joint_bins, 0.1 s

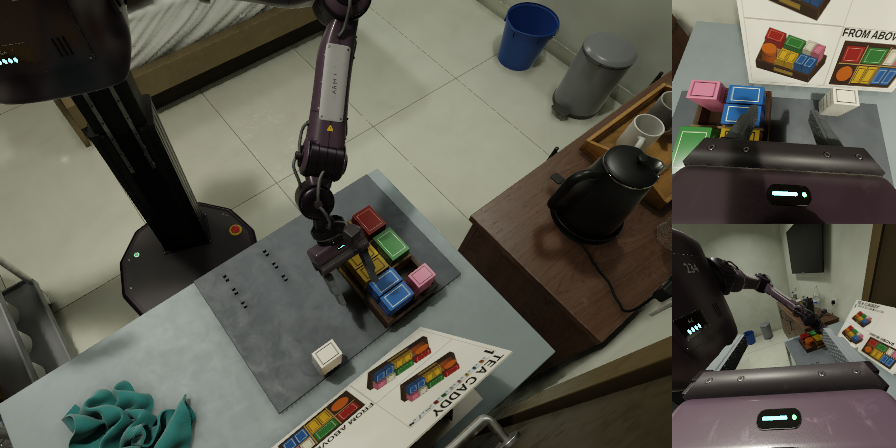R joints 37 97 -55 136 -3 52 -104, 319 -97 477, -8 99 -7, 99 8 -11, 110. L joints 42 75 -83 99 -6 -37 -76, 530 434 133, 66 23 -71, 33 -94 0, 73. Torso joints 897. Base. Camera 845 272 1015, -46 16 -87, 29 96 2

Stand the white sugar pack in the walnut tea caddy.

128 128 128 128 128 128 128 255 130 117 130 123 126 122 128 170 128 128 128 128
